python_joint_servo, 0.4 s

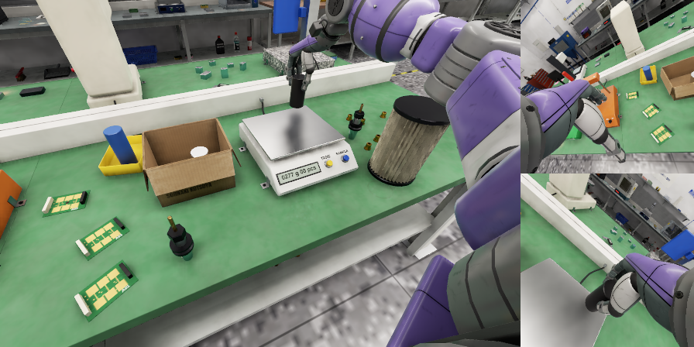R joints 130 73 -86 58 90 -61 -6, 583 -590 890, 0 0 -100, 98 -17 -1, 36, tips 15 22 124, 22 72 125, 4 73 126, -12 66 122. L joints 155 43 -72 113 89 -104 69, 470 120 1102, 0 0 -100, -100 0 0, 96, tips 15 12 123, 21 -106 124, 4 -106 125, -13 -107 122. Torso joints 270. Camera 186 -57 1156, 52 -50 -69, -69 -72 0
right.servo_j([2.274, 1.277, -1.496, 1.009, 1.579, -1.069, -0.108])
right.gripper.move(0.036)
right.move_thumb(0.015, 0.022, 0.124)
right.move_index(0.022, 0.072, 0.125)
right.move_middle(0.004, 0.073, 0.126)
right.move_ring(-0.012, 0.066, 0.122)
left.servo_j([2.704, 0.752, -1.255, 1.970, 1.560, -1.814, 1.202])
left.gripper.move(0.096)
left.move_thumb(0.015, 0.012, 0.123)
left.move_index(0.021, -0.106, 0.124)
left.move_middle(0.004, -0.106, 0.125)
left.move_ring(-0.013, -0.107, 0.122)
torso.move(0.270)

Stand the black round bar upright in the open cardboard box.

right.servo_j([2.342, 1.252, -1.455, 0.975, 1.543, -1.162, -0.128])
right.gripper.move(0.020)
right.move_thumb(0.019, 0.062, 0.107)
right.move_index(0.021, 0.047, 0.117)
right.move_middle(0.005, 0.057, 0.121)
